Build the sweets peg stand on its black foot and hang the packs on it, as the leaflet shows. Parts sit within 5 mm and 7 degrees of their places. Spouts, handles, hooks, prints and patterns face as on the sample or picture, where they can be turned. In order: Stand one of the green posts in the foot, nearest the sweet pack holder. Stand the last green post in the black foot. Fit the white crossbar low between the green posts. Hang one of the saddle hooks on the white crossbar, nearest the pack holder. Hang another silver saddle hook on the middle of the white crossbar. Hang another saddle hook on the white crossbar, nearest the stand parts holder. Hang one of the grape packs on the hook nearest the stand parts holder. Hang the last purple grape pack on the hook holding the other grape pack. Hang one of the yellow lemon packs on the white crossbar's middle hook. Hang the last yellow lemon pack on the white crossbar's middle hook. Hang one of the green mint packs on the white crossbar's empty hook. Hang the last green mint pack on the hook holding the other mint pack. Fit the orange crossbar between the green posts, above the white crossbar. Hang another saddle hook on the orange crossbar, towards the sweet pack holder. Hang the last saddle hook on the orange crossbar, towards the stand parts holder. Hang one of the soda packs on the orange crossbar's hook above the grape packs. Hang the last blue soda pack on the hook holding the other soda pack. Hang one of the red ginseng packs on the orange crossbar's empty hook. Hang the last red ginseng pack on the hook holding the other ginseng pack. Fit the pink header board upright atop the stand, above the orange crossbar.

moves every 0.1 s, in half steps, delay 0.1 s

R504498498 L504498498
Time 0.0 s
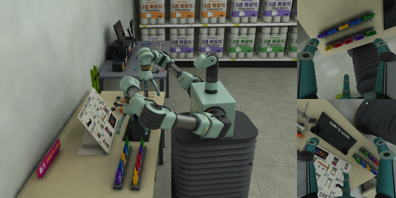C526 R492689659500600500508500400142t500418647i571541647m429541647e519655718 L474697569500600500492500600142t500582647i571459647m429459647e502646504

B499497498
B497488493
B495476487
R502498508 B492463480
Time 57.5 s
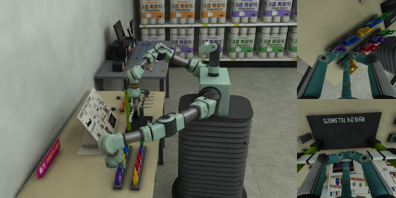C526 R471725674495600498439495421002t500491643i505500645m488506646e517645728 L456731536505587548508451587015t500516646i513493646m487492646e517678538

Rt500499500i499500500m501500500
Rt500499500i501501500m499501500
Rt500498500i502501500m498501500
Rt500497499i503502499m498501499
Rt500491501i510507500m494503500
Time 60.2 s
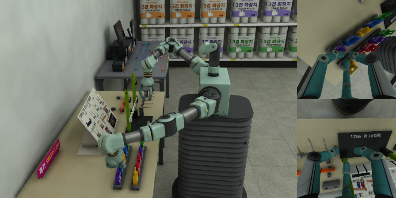C526 R493724711497599485441486420044t500470647i526515647m474515646e541649773 L456731537505587548508451587015t500516646i513493646m487492646e517678538

R462564594
R455560578494500499500
R459546559496498500500
R468532539
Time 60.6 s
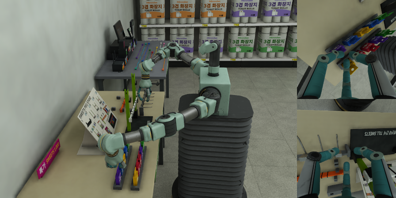C526 R488734724498598481442483420044t500470647i526515647m474515646e543658778 L456731537505587548508451587015t500516646i513493646m487492646e517678538

R482516524
R491506511
hold
hold
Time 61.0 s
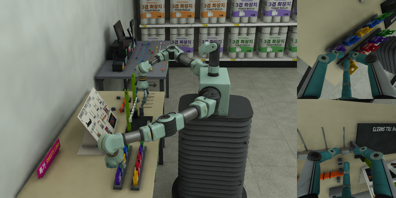C526 R483738730498598480442482420044t500470647i526515647m474515646e542663779 L456731537505587548508451587015t500516646i513493646m487492646e517678538

hold
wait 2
R505508499
R506520497498502499500e493508496
R507534495
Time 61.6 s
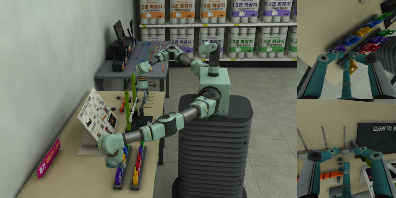C526 R483739729498598480442482420044t500470647i526515647m474515646e542663779 L456731536505587548508451587015t500516646i513493646m487492646e517678538

R505540496
R504540498
R503534502
R502520501
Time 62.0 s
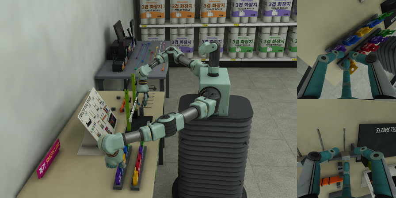C526 R483746729498598479442482421044t500470647i526515647m474515646e540666778 L456732536505587548508451587015t500516646i513493646m487492646e517678538

hold
R502500501
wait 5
R501500503
hold
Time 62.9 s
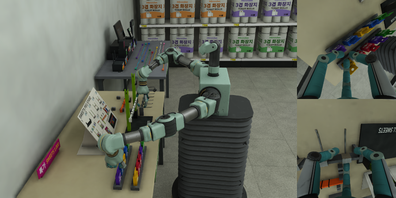C526 R483748729498598479442482421044t500470647i526515647m474515646e540667778 L456731536505587548508451587015t500516646i513493646m487492646e517678538

hold
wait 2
Rt500505500i495498500m504498500
hold
Rt500505500i495498500m504498500
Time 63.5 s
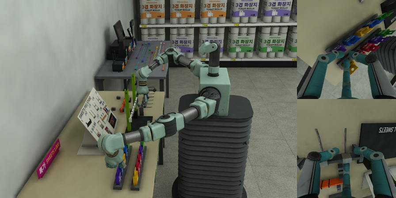C526 R483748729498598479442482421040t500473647i524514647m476514646e540667778 L456731536505587548508451587015t500516646i513493646m487492646e517678538

Rt500505500i495497500m504497500
Rt500505500i495497500m504497500
Rt500505500i495497500m504497500
Rt500505500i495497500m504498500
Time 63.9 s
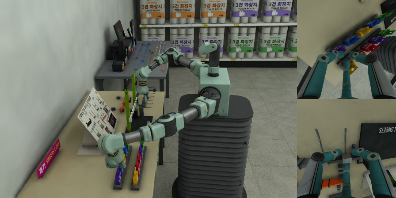C526 R483748729498598479442482421028t500479647i518511647m480511647e540667778 L456731536505587548508451587015t500516646i513493646m487492646e517678538

Rt500505500i495497500m501500500
Rt500505500i495497500m499500500
Rt500505500i495497500m499500500
Rt500505500i495497500
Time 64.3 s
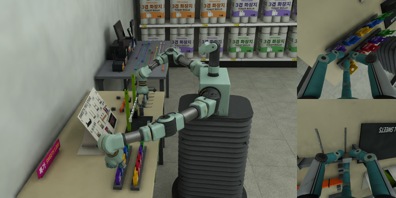C526 R483748729498598479442482421019t500485647i513508647m480511647e540667778 L456731536505587548508451587015t500516646i513493646m487492646e517678538

Rt500505500i494497500
Rt500501500i494497499
Rt500499500i494497499
Rt500506497i491496495m509495496
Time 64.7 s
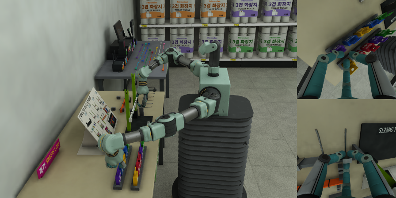C526 R483748729498598479442482421014t500489647i509505648m480512647e540667778 L456731536505587548508451587015t500516646i513493646m487492646e517678538

Rt500518490i479489484m523487487
Rt500526483i469484471m534481476
Rt500520488i474487479m529484481
R502490501t500517489i477489482m526485483
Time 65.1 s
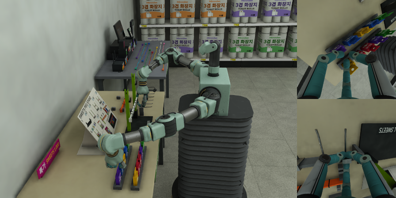C526 R483748729498598479442482421007t500492645i505501645m482511646e540667778 L456731537505587548508451587015t500516646i513493646m487492646e517678538

R502480501t500518489m525485484
R503462499
R504442500
R513430489
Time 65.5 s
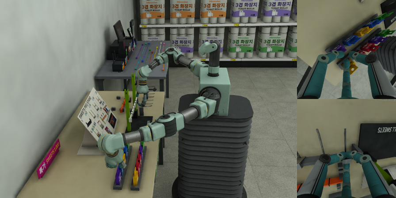C526 R483745729498598479442482421007t500492645i505501645m482511646e541665779 L456731537505587548508451587015t500516646i513493646m487492646e517678538

R527430469499500502500
R541432441
R548430417e494440474
R544428400
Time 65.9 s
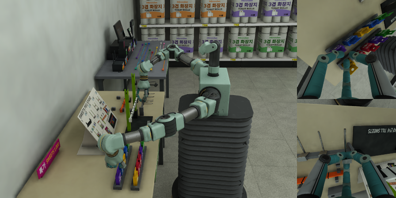C526 R487733723497598479442481421007t500492645i505501645m482511646e543657778 L456731537505587548508451587015t500516646i513493646m487492646e517678538

R532428389
R515432382500500500500
R498438379
R482444379
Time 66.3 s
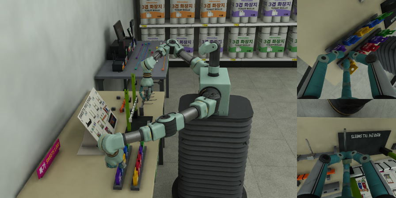C526 R492722705497598479442482421007t500492645i505501645m482511646e537646767 L456731536505587548508451587015t500516646i513493646m487492646e517678538

R468450380499500502500
R456456380
R447462379
R439470382499498502500e440492380
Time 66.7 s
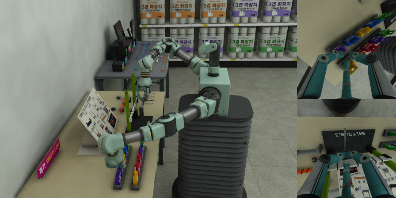C526 R487714684497598480442482421007t500492645i505501645m482511646e528640750 L456732536505587548508451587015t500516646i513493646m487492646e517678538

R435478384e443502375
R435486389
R441494399t500519488i476488480m527484482
R453498417t500521486i473486477m530482479
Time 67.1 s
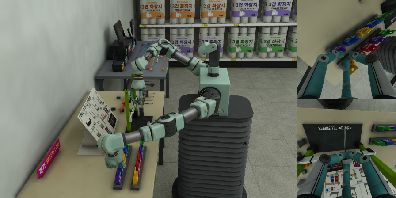C526 R477711667497598480442482420007t500492645i505501645m482511646e521640734 L455732536505587548508451587015t500516646i513493646m487492646e517678538

R467502442t500518489i477489482m525485484
R481500466
hold
R499498497
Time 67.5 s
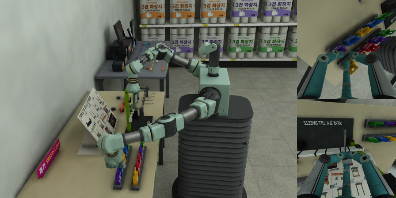C526 R470711654497598480442481420007t500492645i505501645m482511646e517644721 L455732536505587548508451587015t500516646i513493646m487492646e517678537

R502498501499500502500
hold
hold
R503504502502502501500
R503510502502504501500
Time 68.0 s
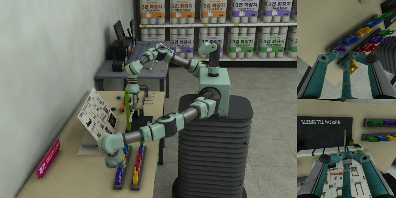C526 R470712654496598479443481420007t500492645i505501645m482511646e517644721 L455731536505587548508451587015t500516646i513493646m487492646e517678538

R503516502
R503516502502504501500
R502512504
hold
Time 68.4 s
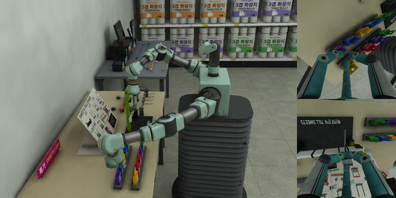C526 R470714654495598480441481421007t500492645i505501645m482511646e516645721 L455731536505587548508451587015t500516646i513493646m487492646e517678538

hold
hold
R503502502498500499500
R503508502
R503514502
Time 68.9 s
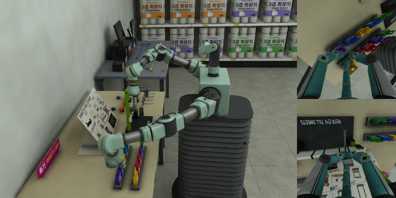C526 R470715654495598480441482422007t500492645i505501645m482511646e516645721 L455731536505587548508451587015t500516646i513493646m487492646e517678538

R503516502
R503516502
R503514502
R503510502
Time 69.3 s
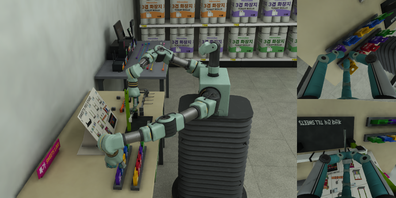C526 R470718654496598480441481422007t500492645i505501645m482511646e515647721 L455731536505587548508451587015t500516646i513493646m487492646e517678538

hold
hold
hold
R502502501
R502508501
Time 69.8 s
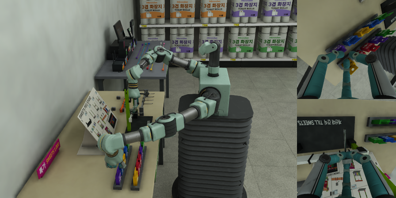C526 R470720654496598480441482422007t500492645i505501645m482511646e515647721 L455731536505587548508451587015t500516646i513493646m487492646e517678538

R502516501
R503520502e493512492
R503522502
R503518502500500500500
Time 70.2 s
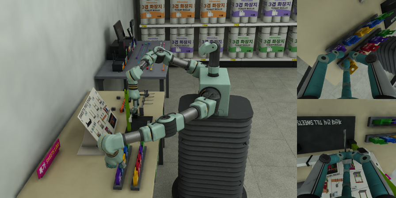C526 R470723654496598480441482422007t500492645i505501645m482511646e514649721 L455731536505587548508451587015t500516646i513493646m487492646e517678538

hold
hold
Rt500520487i474487478m529483481
Rt500522485i471485475m531481478
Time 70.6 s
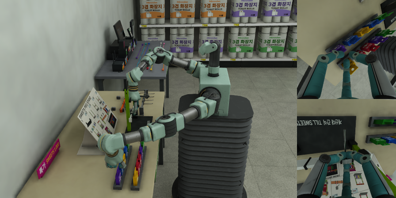C526 R470724654496598480441481422007t500493645i505501645m482511646e514649721 L456731536505587548508451587015t500516646i513493646m487492646e517678538

Rt500525483i469484471m534479474
hold
Rt500513493i483491488m519489490
Rt500499500i500499500m500500501
Rt500498500i501501500m499501500
Rt500497500i502501500m498501500
Rt500497499i503502499m498501499
Rt500490500i510507500m494503499
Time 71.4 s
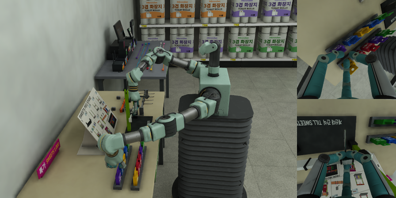C526 R470725654496598480441482422013t500489645i508502645m479513647e514650721 L455732536505587548508451587015t500516646i513493646m487492646e517678538

Rt500480501i520514501m487507500
Rt500484501i516511501m490505500
Rt500490501i510507501m495502500
Rm502499500
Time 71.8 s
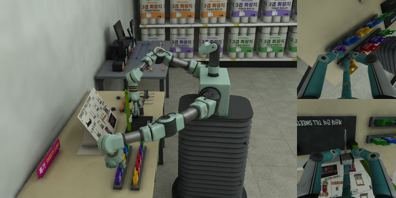C526 R470725654496598480440482422043t500473646i522512646m470518646e514649721 L455731536505587548508451587015t500516646i513493646m487492646e517678538

Rm505497500
hold
R503492502
R503482502
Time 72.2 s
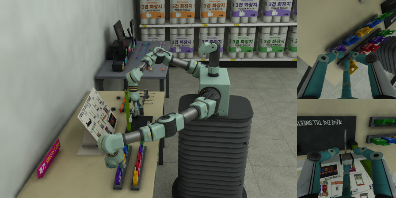C526 R470725654496598480440482422044t500470646i525515646m473516646e514649721 L455731536505587548508451587015t500516646i513493646m487492646e517678538

R506468510
R510458522501500498500
R522456545503500499500
R538460570
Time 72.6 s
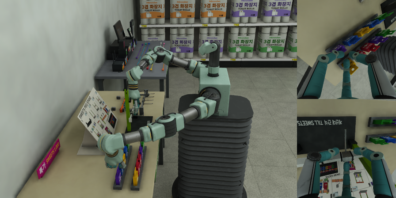C526 R470720656496598480440482422044t500470646i525515646m474515646e516646723 L455732536505587549508451587015t500516646i513493646m487492646e517678538

R552470594504500500500
R563480608505500499500e542468591
R568492613506500497500e547474591
R568502613506500497500
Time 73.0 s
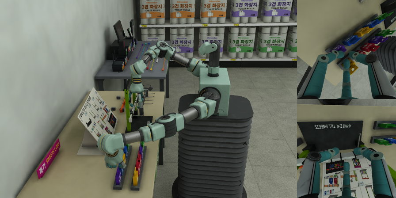C526 R477716669496598482440484421044t500470646i526515646m474515646e521642735 L456731536505587549508451587015t500516646i513493646m487492646e517678538

R566514614508498498500
R563522615508498498500
R555528617508498498500
R547536619508500498500
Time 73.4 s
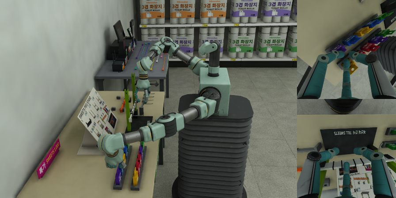C526 R487717688497599486441487420044t500470646i526515646m474515646e529639751 L456731536505587549508451587015t500516646i513493646m487492646e517678538

R535542619508500498500
R523546620508500498500
R512546620508498498500
R499548622508498498500e531540555
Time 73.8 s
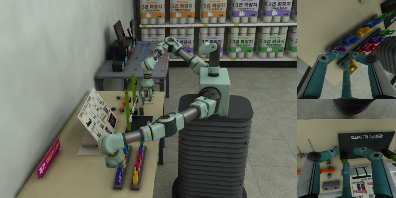C526 R493725710498600491441492420044t500470646i526515646m474515646e539646769 L456731536505587548508451587015t500516646i513493646m487492646e517678538

R486546621508498498500
R477546620511500497500
R470542612510500499500
R467538601508500498500
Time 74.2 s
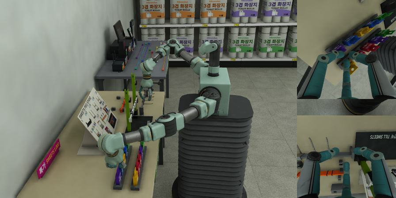C526 R491732728499600495442496419044t500470646i526515646m474515646e542651775 L456731537505587548508451587015t500516646i513493646m487492646e517678538

R469528581507500500500e496544514
R476520558e494542510
R485510533e494532506
R495504516502500501500
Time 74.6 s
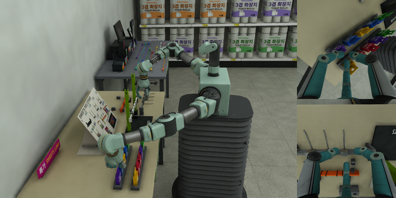C526 R485738743501600500442500419044t500470646i526515646m474515646e543659779 L456732537505587548508451587015t500516646i513493646m487492646e517678538

hold
hold
hold
R503506499500498500500
R501518498
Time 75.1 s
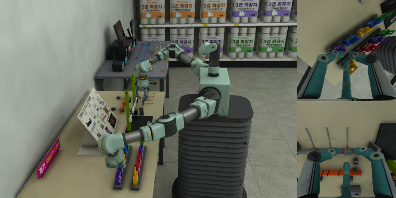C526 R485739744500600500441500419044t500470646i526515646m474515646e543660779 L456731536505587548508451587015t500516646i513493646m487492646e517678538

R502532497500496500500
R502540497
R503538499
R503530502
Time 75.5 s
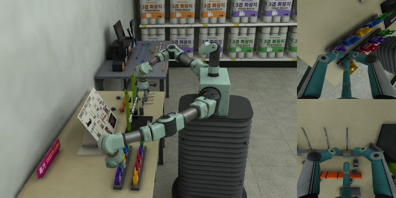C526 R485744744500600500443500418044t500470646i526515646m474515646e542663779 L456731536505587548508451587015t500516646i513493646m487492646e517678538

R503518502
hold
hold
hold
